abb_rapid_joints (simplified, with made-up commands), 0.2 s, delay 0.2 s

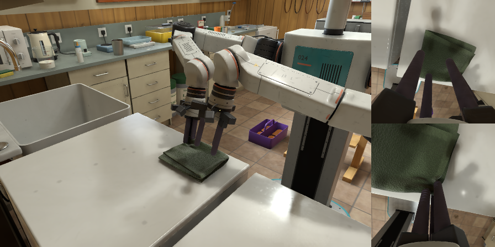R joints 116 64 63 124 -71 -83 24, 555 -244 27, 27 5 -96, 84 -50 21, 10. L joints 86 10 105 90 -67 -117 -30, 604 -117 83, 23 -10 -97, 53 -82 21, 54. Torso joints 643. Camera 1100 282 488, -63 -63 -46, -70 72 -2
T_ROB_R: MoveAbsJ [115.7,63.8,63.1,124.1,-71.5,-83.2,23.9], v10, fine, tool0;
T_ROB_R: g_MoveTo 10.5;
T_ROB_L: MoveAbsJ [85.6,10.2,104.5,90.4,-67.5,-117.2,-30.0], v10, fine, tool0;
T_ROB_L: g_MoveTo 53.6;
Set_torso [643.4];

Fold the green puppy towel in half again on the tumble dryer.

T_ROB_R: MoveAbsJ [114.6,66.3,64.0,123.8,-70.9,-79.8,19.0], v50, fine, tool0;
T_ROB_R: g_MoveTo 5.3;
T_ROB_L: MoveAbsJ [81.9,4.7,109.9,80.2,-71.6,-116.4,-55.2], v300, fine, tool0;
T_ROB_L: g_MoveTo 56.5;
